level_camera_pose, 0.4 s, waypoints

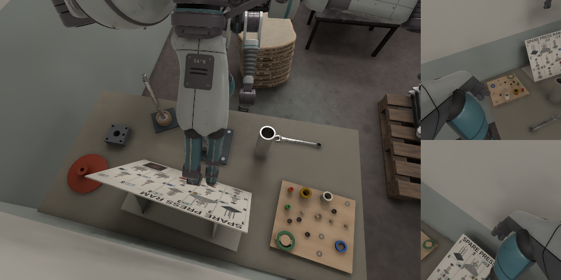R -17 345 173, 0 100 0, -16 0 -99, 119, tips 21 -14 152, 30 130 154, 6 130 155. L 508 478 335, -29 95 12, 28 -4 96, 119, tips 21 13 152, 30 -130 154, 6 -130 154. Base. Camera 789, -5 90 44, 100 6 0
R496586293500600500484500401119t500500500i500500500m500500500 L627620334471595512528496596119t500500500i500500500m500500500 B500500500

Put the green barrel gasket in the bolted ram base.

L612634312438573529546504589119
